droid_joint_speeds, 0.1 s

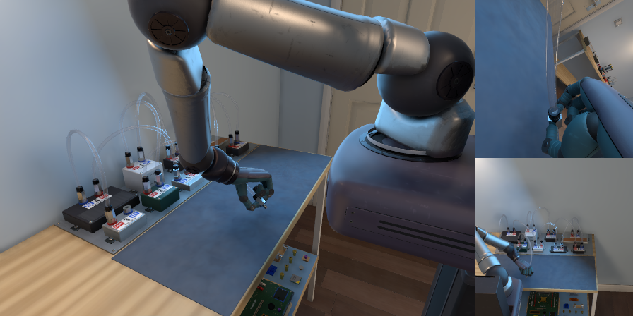R joints -39 74 -39 104 8 53 107, 346 -81 33, -39 -7 -92, -32 -93 20, 5, tips 18 33 107, 18 61 109, 6 43 66, -9 41 58, -21 40 53. Torso joints 753. Base. Camera 82 497 451, 46 -79 -40, -87 -49 -3

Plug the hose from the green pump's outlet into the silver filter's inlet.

[0.00, 0.00, 0.00, 0.00, 0.00, 0.00, 0.00, 1.00, 0.000, 0.000, 0.000, 0.000, 0.000, 0.000, 0.000, 0.010, -0.001, -0.009, 0.007, -0.014, 0.000, 0.000, 0.000, 0.000, 0.000, 0.000, 0.00]
